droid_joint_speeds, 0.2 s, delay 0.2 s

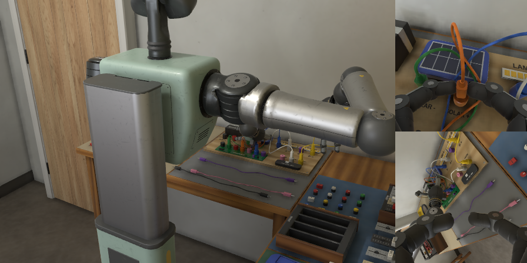R joints 107 100 -100 130 -52 7 -101, 478 -345 283, 55 44 -71, -48 -52 -70, 16, tips 0 -18 129, 23 103 129, 0 16 131, -23 98 133. L joints 79 -6 -125 54 -40 -46 -109, 759 -2 47, 82 15 -55, 17 -98 -1, 9, tips 0 15 129, 23 -103 129, 0 -12 131, -23 -101 131. Torso joints 778. Base. Camera -862 -695 849, 77 49 -40, 52 -85 -3

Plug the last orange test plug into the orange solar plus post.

[0.00, -0.02, 0.00, -0.01, 0.00, 0.00, 0.01, 0.88, 0.000, 0.000, 0.000, 0.000, 0.000, 0.000, 0.000, 0.000, 0.000, 0.000, 0.000, 0.000, -0.07, -0.03, -0.05, -0.08, 0.07, 0.01, -0.03, 1.00, 0.000, -0.015, -0.013, 0.000, 0.013, 0.013, 0.000, 0.020, -0.021, 0.000, 0.030, 0.018, -0.001, 0.000, 0.000, 0.00]
